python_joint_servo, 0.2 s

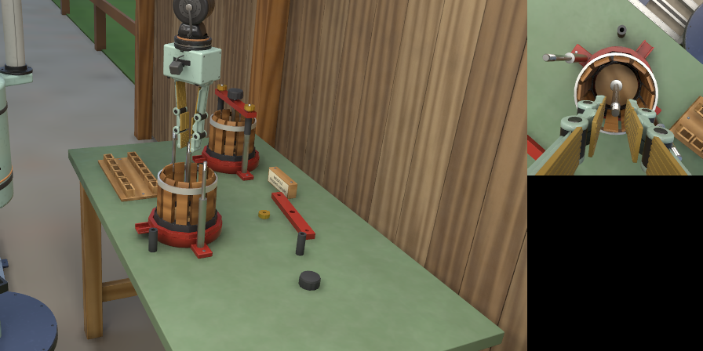R joints -33 35 122 0 23 116, 564 348 264, 1 1 -100, -99 -13 -1, 28. Torso joints 239. Base. Camera 1622 -680 832, -56 72 -40, 76 65 9
arm.servo_j([-0.579, 0.603, 2.132, -0.006, 0.393, 2.026])
arm.gripper.move(0.028)
torso.move(0.239)
base.move(0.000, 0.000, 0.000)

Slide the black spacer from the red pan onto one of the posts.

arm.servo_j([-0.560, 0.538, 2.116, -0.009, 0.484, 2.009])
arm.gripper.move(0.044)
